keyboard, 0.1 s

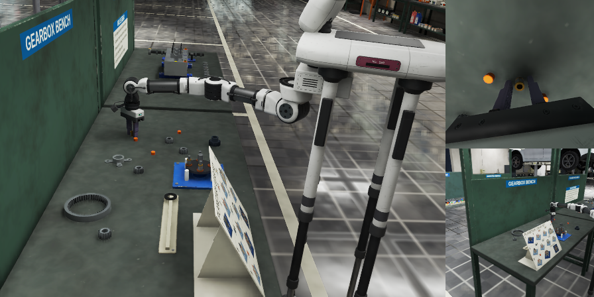R -355 774 1838, 0 100 0, -76 0 66, 31. Base. Camera 786, 3 41 91, 100 -7 0

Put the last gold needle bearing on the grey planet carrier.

> x20
